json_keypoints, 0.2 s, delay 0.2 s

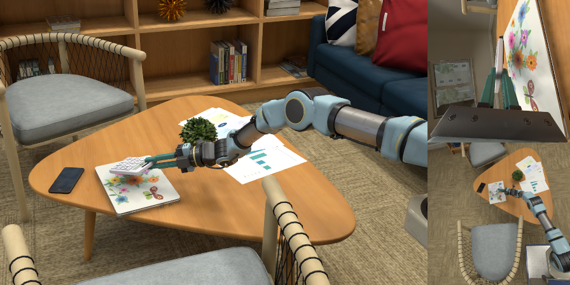R 621 -868 88, 87 -43 -24, -17 19 -97, 12. Camera 854 450 863, -28 -84 -47, -95 32 0
{"arm": {"points": [516.9, -816.0, 116.9, 623.9, -870.9, 103.9, 618.6, -864.8, 73.1]}}

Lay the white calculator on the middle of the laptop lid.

{"arm": {"points": [523.6, -818.9, 116.1, 629.5, -873.1, 97.8, 626.2, -869.3, 78.4]}}
